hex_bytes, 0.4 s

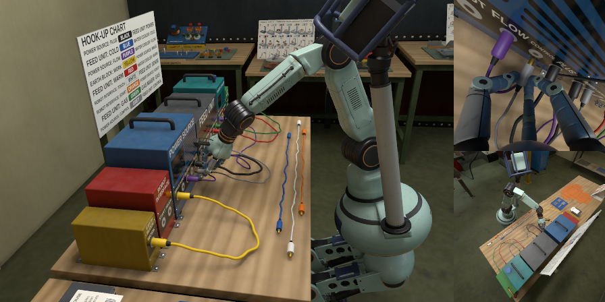R -99 641 1127, -47 86 22, 19 -15 97, 9, tips 0 -27 146, 5 1 148, -5 2 148. Base. Camera 719, -2 46 89, 100 5 0

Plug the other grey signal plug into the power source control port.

88280184D7FF80D7E2D26800800800800800800800800800800800800
